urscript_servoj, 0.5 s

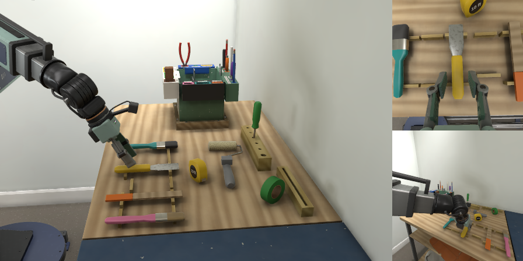R joints 41 74 36 35 25 -54 -53, 549 -332 57, 50 1 -87, 1 -100 -1, 42. Torso joints 691. Base. Camera 644 -1293 560, 8 91 -41, 100 -9 0
servoj([0.7154, 1.2903, 0.036, 0.035, 0.4340, -0.9349, -0.9242])
rq_move(143)
set_torso([0.691])
set_base([0.000, 0.000, 0.0000])

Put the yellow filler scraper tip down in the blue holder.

servoj([0.7041, 1.2652, 0.041, 0.039, 0.4422, -0.9011, -0.9283])
